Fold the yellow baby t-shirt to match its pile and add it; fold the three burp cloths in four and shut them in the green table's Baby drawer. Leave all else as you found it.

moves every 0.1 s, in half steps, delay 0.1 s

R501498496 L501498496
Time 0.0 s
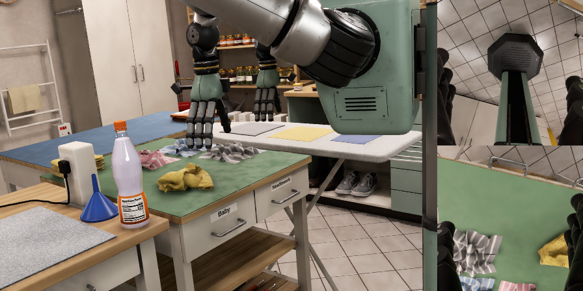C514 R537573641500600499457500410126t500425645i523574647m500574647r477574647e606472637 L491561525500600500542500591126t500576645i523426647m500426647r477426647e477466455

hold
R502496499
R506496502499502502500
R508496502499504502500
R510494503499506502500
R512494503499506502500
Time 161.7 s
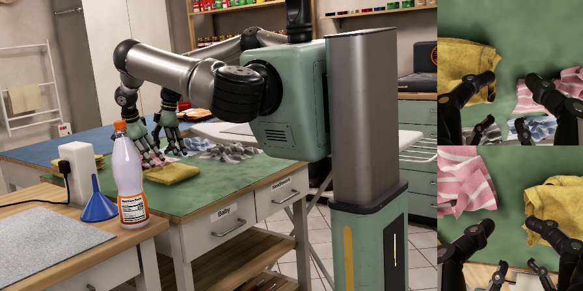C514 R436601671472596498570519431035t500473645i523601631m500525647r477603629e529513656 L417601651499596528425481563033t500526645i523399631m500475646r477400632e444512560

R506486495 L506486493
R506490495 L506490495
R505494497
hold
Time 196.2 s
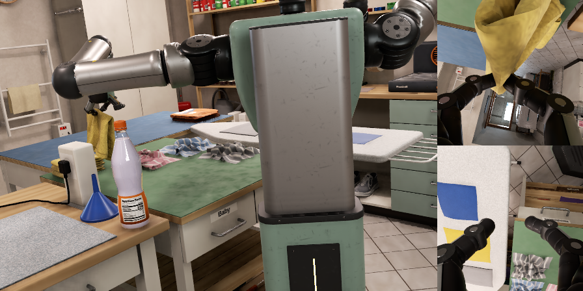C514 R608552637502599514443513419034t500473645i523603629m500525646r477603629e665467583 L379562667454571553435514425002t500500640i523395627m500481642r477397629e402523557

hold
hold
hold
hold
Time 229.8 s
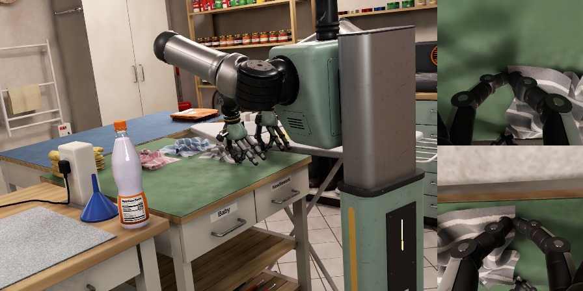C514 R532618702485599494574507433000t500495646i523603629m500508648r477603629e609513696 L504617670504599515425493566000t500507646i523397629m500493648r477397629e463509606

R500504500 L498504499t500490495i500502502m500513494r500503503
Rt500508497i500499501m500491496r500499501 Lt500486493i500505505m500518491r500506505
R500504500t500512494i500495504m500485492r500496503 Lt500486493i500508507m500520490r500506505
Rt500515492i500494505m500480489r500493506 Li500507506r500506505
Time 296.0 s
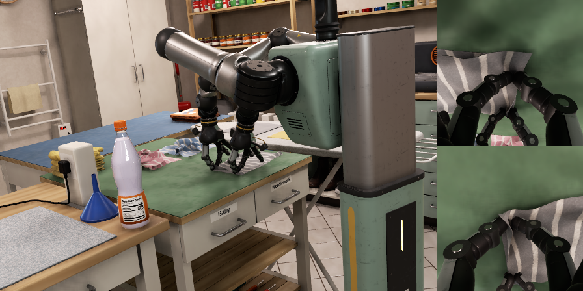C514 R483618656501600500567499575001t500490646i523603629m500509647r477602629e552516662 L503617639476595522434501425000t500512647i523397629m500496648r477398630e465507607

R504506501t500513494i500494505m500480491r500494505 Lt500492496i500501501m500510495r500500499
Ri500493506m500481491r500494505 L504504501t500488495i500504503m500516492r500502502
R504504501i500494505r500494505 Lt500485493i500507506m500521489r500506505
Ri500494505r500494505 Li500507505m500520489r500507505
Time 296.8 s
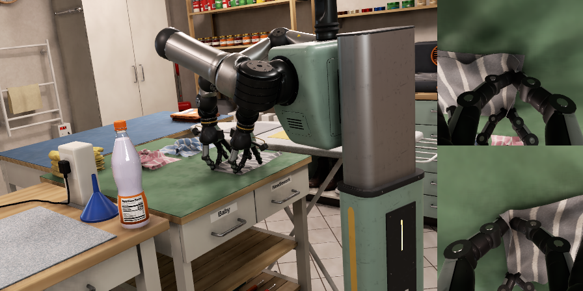C514 R483618656502600500567499575000t500490646i523590639m500508647r477589639e552516662 L503617639476595522434501425000t500510646i523407637m500498648r477410639e464507607

Ri500497502r500493504 Li500504502r500506504
Ri500497502r500493504 Lr500507504
Rr500494503 L502504501
Lr500502501
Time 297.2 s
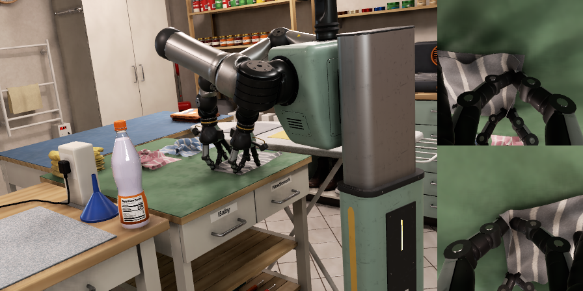C514 R483618656502600500567499575000t500490646i523587641m500508647r477581644e552516662 L503617639476595522434501425000t500510646i523416643m500498648r477418644e464507607

Rr500497501 Lr500501500
Rr500498501 Lr500501500
R504506501
Lr500503501
R504504501
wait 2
R504500501 L502498501
R504494501 L504492501500502500500
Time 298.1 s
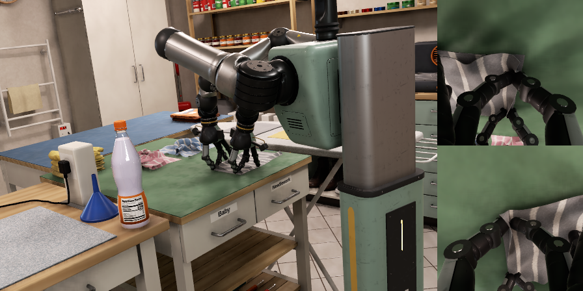C514 R483618656502600500567499575000t500490646i523586642m500508647r477578645e552516662 L503617639476595522434501425000t500510646i523416643m500498648r477422645e464507607

R506486502 L504486501
R506480500 L506480502t500488495m500517491
R506478500501500498500 L506478502t500487494i500495497m500519490
R504480501 L504482499
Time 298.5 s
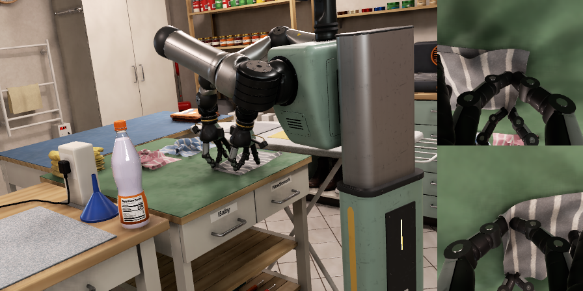C514 R484616657502600500567499575000t500490646i523586642m500507647r477578645e553515663 L504615640477595522433501426000t500509646i523416643m500498648r477422645e464505606

R504486501 L502486501501500498500
R504490501 L504490501t500498499i500494496m500498499r500494497
Li500491494r500486493
Li500490492r500482490
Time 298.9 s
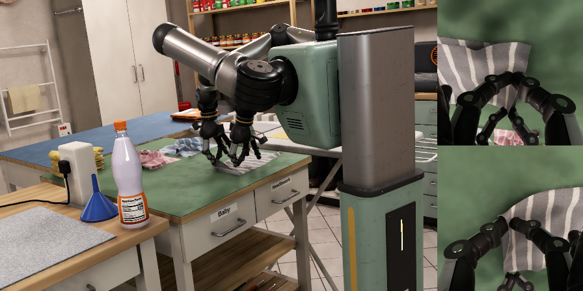C514 R484613657503600500567498575000t500490646i523586642m500507647r477578645e553513662 L504612640478595523433502426000t500509646i523411640m500497648r477421645e464503604

Lt500496498i500491493m500505497r500485490
Lt500495498i500494495m500507497r500493495
Li500497498m500507497r500497498
Lr500498498
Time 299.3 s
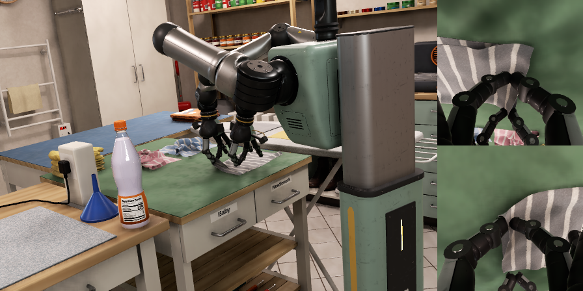C514 R484613657503600500567498575000t500490646i523586642m500507647r477578645e553513662 L504612640478595523433502426000t500508645i523403634m500494647r477405635e464503604

Li500502501r500499499
R502498499 Lm500506497
Li500501500r500504502
Lt500497498r500504503
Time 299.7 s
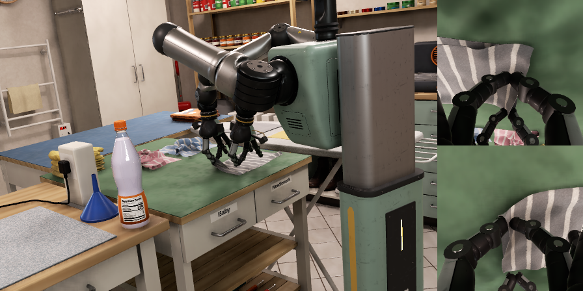C514 R484613657503600500567498575000t500490646i523586642m500507647r477578645e553513662 L504612640478595523433502426000t500508645i523406636m500494647r477403634e464503604

Lr500504503
Li500496497r500503502
Lm500505498
hold
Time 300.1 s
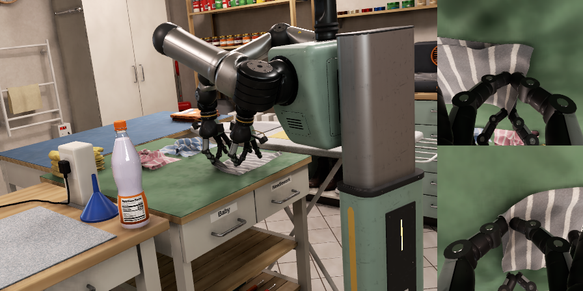C514 R484613657503600500567498575000t500490646i523586642m500507647r477578645e553513662 L504612640478595523433502426000t500509645i523408638m500495647r477409638e464503604

hold
Lt500497499i500496497
Lt500501500i500496497m500500499r500497498
Lt500511500i500496497m500489500r500492495
Lt500519500i500496496m500480500r500490492
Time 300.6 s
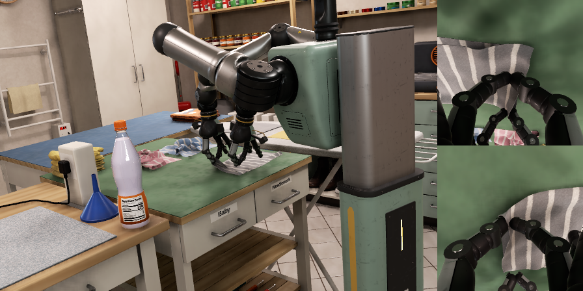C514 R484613657503600500567498575000t500490646i523586642m500507647r477578645e553513662 L504612640478595523433502426000t500509645i523404635m500494647r477408637e464503604

Lt500518500i500496496m500481500r500491493
hold
Lt500506500i500492493
Lm500498500
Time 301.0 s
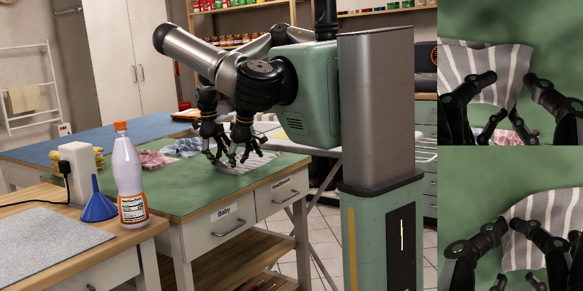C514 R484613657503600500567498575000t500490646i523586642m500507647r477578645e553513662 L504612640478595523433502426032t500525645i523404635m500476647r477400631e464503604

Li500493494
Li500498498
Lt500499500m500501500
L501498496
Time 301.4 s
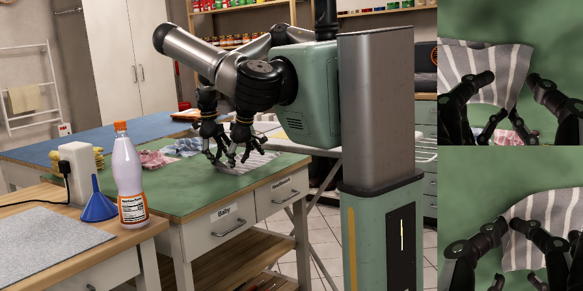C514 R484613657503600500567498575000t500490646i523586642m500507647r477578645e553513662 L504612640478595523433502426036t500528645i523397629m500474647r477398630e464503604

R502498501498500499500 L498498493497500497500
R504498501496500499500 L496500491493500496500
R504498501495500496500 L495502488492500493500
R504498501495500496500 L497502489492500493500
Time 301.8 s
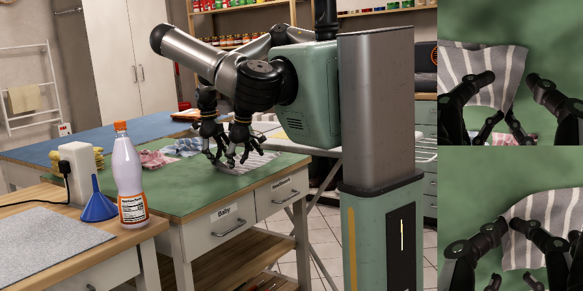C514 R484613658504600498567499575000t500490646i523586642m500507647r477578645e552513662 L503612638481596519433501426034t500527645i523397629m500475647r477398630e461504601

R504498501495500496500 L496502491492500493500
L498504493493500494500
R504498501496500499500 L499506496493500494500
R504498501496500499500 L501508498495500496500
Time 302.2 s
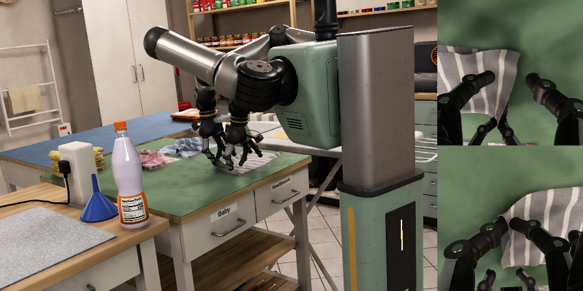C514 R484613658506600495567500575000t500490646i523586642m500507647r477578645e552514661 L502613637485598514433500426034t500527645i523397629m500475647r477398630e458505599

R505498504497500497500 L501510498495500496500
L501510498497500497500
L501510498499500498500
R504500499 L502508499499500498500
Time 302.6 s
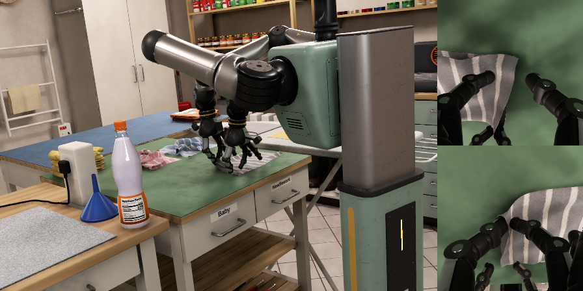C514 R485613658508599493567500575000t500490646i523586642m500507647r477578645e551514661 L502616636488599511433500426034t500527645i523397629m500475647r477398630e456508598

R506500502498500499500 L504506499
L504504501498500499500
hold
R502498499
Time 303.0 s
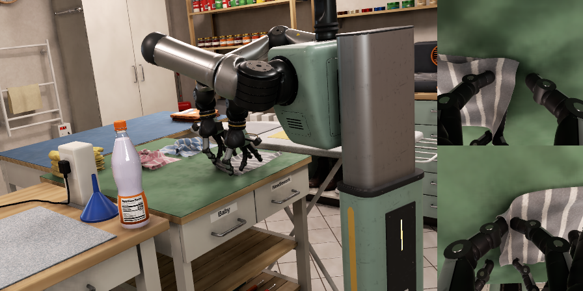C514 R485613659508599492567501575000t500490646i523586642m500507647r477578645e551515661 L502617636489599509433500426034t500527645i523397629m500475647r477398630e456509598

hold
hold
hold
L502500499
L502504499
